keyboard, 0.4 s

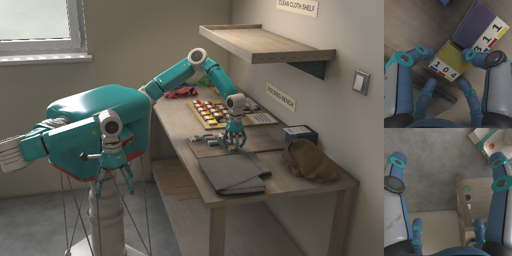R -243 667 1141, 1 100 1, 58 -1 82, 126, tips 0 -73 123, 72 0 123, 0 72 123, -72 0 123. L 202 785 1709, 0 100 0, -18 0 98, 53, tips 0 33 123, 33 0 123, 0 -33 123, -33 0 123. Base. Camera 1623, 0 38 93, 100 -1 0

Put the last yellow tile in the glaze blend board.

L> d1 f6 s3 x2 index -4 0 0 middle 0 4 0 ring 3 0 0
